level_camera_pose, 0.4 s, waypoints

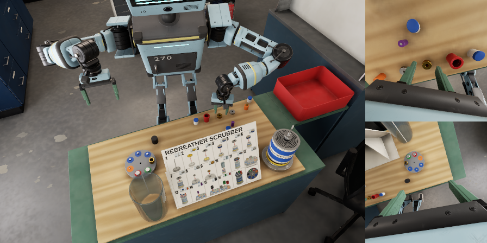R -370 709 701, 5 97 -25, -97 0 -23, 110. L 166 1008 870, 0 100 0, -98 0 19, 48. Base. Camera 1084, -4 78 62, 100 5 0
R408677425505597475403500477110 L541752468500600500402500519048 B500500500

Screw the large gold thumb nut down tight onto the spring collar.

L540757471500600501402500519048
